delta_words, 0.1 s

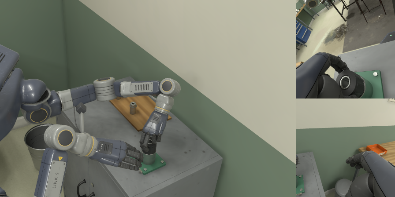R -32 802 822, 24 85 47, 97 -18 -17, 96, tips 15 -12 123, 21 106 124, 4 106 125, -13 107 122, -28 104 102. L 66 975 1079, 0 100 -1, 48 1 88, 50, tips 15 -14 124, 23 -79 126, 7 -80 125, -11 -43 56, -22 -42 51. Base. Camera 1079, 4 58 82, 100 -6 0

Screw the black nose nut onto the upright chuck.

R right 0 tipaway 0 L right 1 down 1 tipaway 1 cw 6 close 14t500499500i500501500m500501500r500500500l500500500 B500500500
